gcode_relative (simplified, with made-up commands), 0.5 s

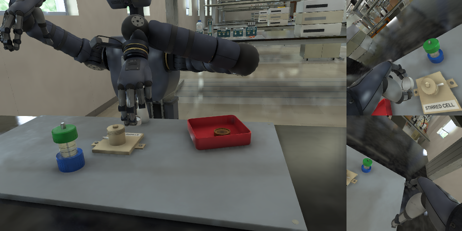R 518 -71 261, 0 0 -100, 100 0 0, 96, tips 15 -12 123, 21 106 124, 4 106 125, -13 107 122, -28 104 102. L 564 258 90, 2 1 -100, -92 -38 -2, 40, tips 15 -19 125, 24 -73 126, 6 -74 126, -10 -40 66, -21 -39 59. Camera 1058 588 301, -86 -38 -35, -39 92 -6

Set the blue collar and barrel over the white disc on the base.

T2 G91 G1 X-3.8 Y-50.4 Z-3.9 A0.0 B0.0 C0.0 S39.3
